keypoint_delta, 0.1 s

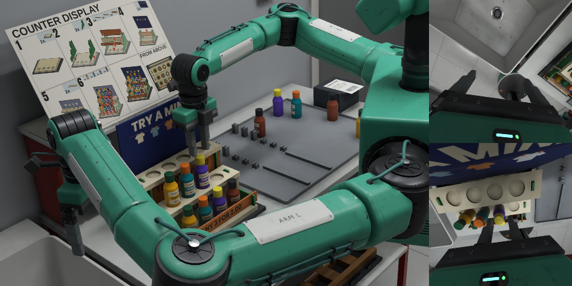R -98 736 1385, 1 100 0, 68 -1 73, 33. L -284 680 979, 0 100 0, 32 0 95, 110. Base. Camera 939, -4 46 89, 100 8 0

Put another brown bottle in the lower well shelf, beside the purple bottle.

R520469524504499497495499505 L500500499 B500500500
